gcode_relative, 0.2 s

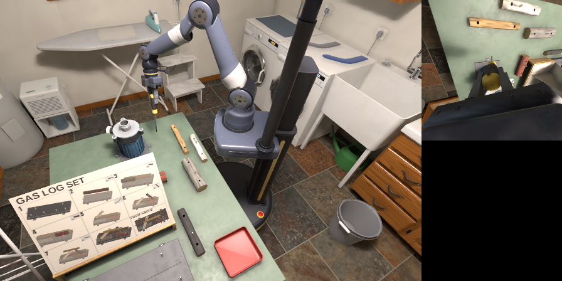R 490 -46 1020, -5 36 -93, -74 61 27, 31. Base. Camera 197 848 1724, 0 -68 -74, -100 -4 5

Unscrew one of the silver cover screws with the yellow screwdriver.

G91 G1 X8.2 Y17.0 Z28.3 A-4.4 B6.1 C-20.5 S21.6
